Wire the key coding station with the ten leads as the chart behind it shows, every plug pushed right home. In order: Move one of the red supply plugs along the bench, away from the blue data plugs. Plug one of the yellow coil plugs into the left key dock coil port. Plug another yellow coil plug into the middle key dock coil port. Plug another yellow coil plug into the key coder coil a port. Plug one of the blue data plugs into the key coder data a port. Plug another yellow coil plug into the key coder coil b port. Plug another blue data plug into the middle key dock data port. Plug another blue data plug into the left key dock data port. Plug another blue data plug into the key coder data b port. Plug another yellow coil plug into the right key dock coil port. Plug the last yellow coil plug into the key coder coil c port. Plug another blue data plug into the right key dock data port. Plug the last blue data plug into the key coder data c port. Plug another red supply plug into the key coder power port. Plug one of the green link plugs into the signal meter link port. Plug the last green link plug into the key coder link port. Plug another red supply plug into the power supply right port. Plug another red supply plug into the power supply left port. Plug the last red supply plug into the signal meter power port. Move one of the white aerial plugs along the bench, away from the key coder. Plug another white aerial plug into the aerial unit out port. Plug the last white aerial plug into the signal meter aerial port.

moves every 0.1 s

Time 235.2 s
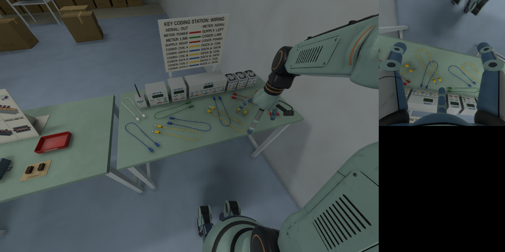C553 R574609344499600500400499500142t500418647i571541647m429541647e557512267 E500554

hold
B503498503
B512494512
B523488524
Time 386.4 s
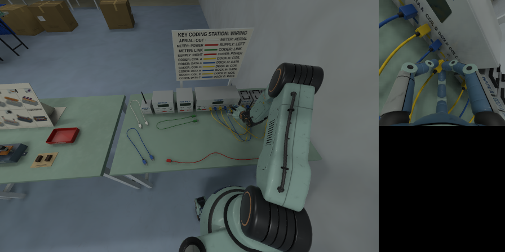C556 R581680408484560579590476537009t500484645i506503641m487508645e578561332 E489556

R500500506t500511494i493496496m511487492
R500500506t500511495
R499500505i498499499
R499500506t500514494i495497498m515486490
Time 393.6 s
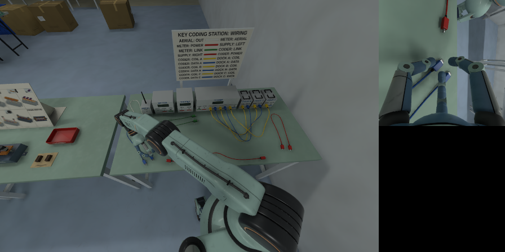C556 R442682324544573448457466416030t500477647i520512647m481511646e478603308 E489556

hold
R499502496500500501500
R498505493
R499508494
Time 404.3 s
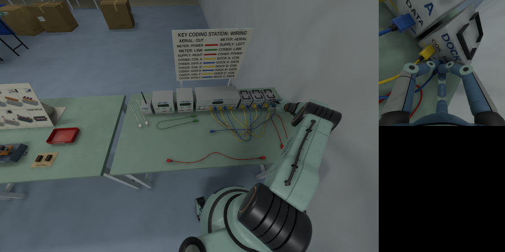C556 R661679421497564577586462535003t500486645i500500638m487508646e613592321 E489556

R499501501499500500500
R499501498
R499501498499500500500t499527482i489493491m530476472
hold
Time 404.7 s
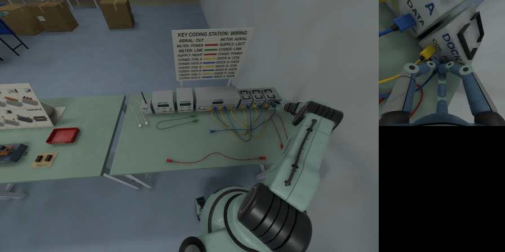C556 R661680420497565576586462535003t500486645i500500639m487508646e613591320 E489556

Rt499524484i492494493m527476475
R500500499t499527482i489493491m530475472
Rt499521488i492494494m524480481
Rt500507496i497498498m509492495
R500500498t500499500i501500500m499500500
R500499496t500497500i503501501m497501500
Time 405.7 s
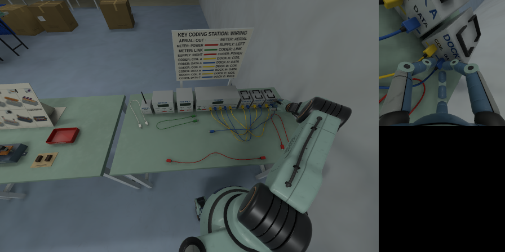C556 R660676416497565576585462536022t500478646i511506642m481512646e613583319 E489556

R466478475499485500500i508505504
R456482473499481500500i505503502
R451488475499478500500
R449493478499477501500
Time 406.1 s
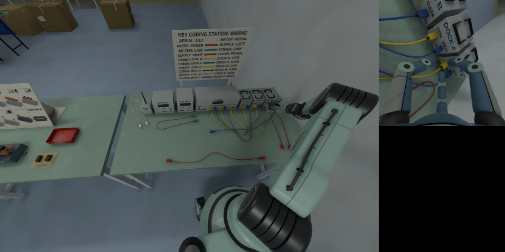C556 R645669407481565574575462553029t500477647i518511646m480511647e610567317 E489556

R448495478499476501500
R447497478499475500500i501500500
R446498479499474500500
R447499480499473501500
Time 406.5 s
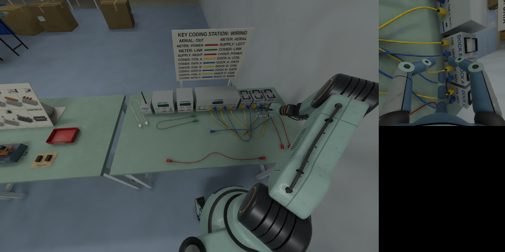C556 R618666396455566560548462579029t500477647i520511646m480511647e605561317 E489556

R448500480499472501500
R448501479499472500500
R447501479499472500500
R446502480499472500500
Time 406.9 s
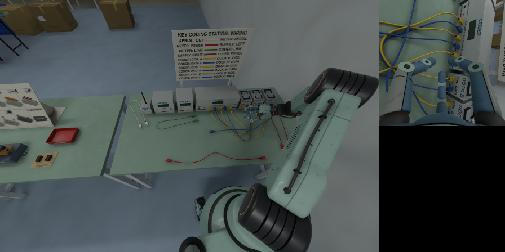C556 R594666386435566537513462591030t500477647i520511646m480511647e599559320 E489556

R446504480499473500500
R446505480499474500500
R446506480499476500500
R446508480500477500500
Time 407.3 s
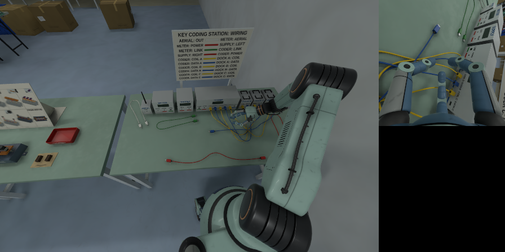C556 R571668377426567510478462590030t500477647i520511646m480511647e589558326 E489556

R447511480500477500500
R450517482499478500500
R455523484499480500500
R468525488500487500500
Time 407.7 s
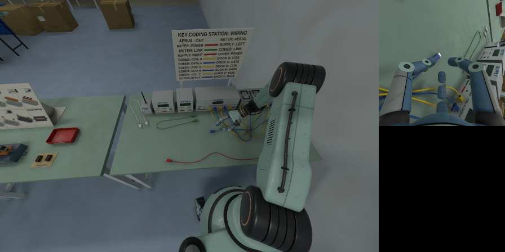C556 R549675368427567485450463578030t500477647i520511646m480511647e577561332 E489556

R485522494
R495513497
R499504500500500500500
hold
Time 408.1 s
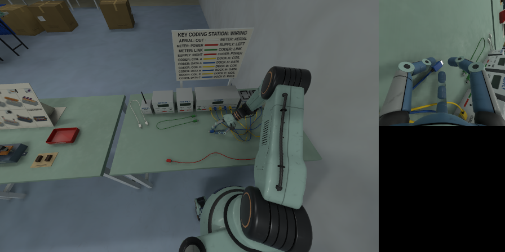C556 R544681366428567483447463576030t500477647i520511646m480511647e574565335 E489556

R500500500
R500500500
R495503503
R491507506
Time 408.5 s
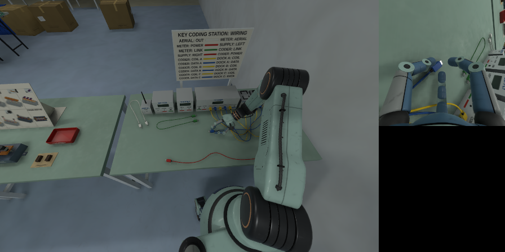C556 R544682367428567483447463576030t500477647i520511646m480511647e574566335 E489556

R493510504
R498511501
R500511500
R500510500
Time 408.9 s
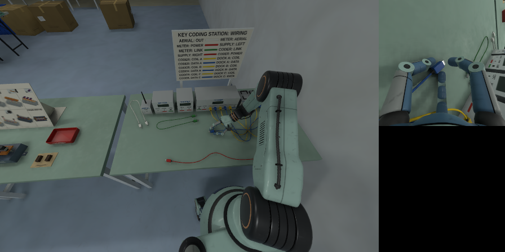C556 R542687368428567483447463576030t500477647i520511646m480511647e573570337 E489556

R500506500
hold
Rt500497501
hold
Rt500503501i496498500m504497500
Ri491495500
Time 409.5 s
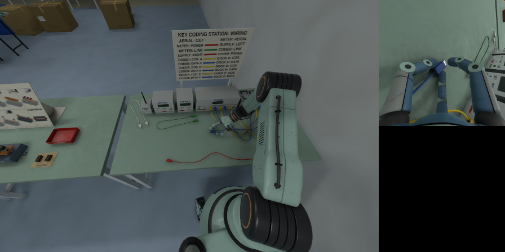C556 R542688368428567482447463576024t500481646i518510646m483511647e573571337 E489556

Rt500503501m504497500
Rt500504501i496498500m504497500
Rt500501500i498499499m503498499
Rt500507496i491495494m510493494
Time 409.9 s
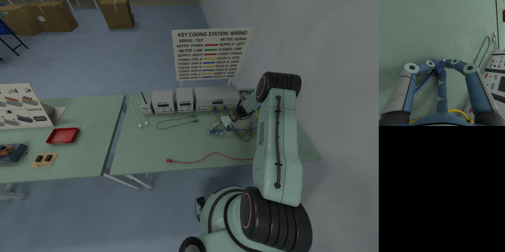C556 R542688368428567483447463576015t500485647i512507646m485510647e573571337 E489556

Rt500512493i484491490m517488489
R499501500i487493492
Rt500506497i499500500m507491495
R500501500t500507496i499499499m510490493
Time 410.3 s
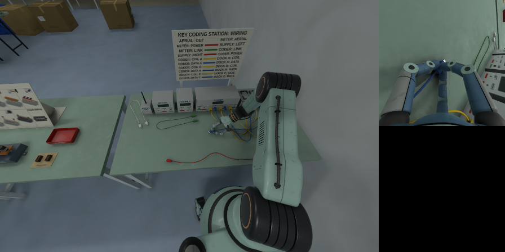C556 R542688368428567483447463576007t500486645i504503641m487510646e573571337 E489556

Rt500508496i498498499m511489493
R500501500t500509496i496498498m512488492
Rt500510495i494497497m513487491
Rt500512494i493496496m515486489
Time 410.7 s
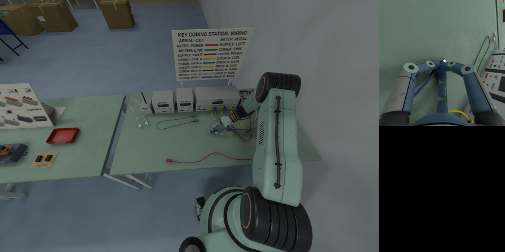C556 R542688368428567483447463576007t500486645i504503641m487510646e573572337 E489556

Rt500513493i492495495m516485488
R501499500
R506488503500502500500i492496495
R513476507500506500500t500510495i495498498m513486491
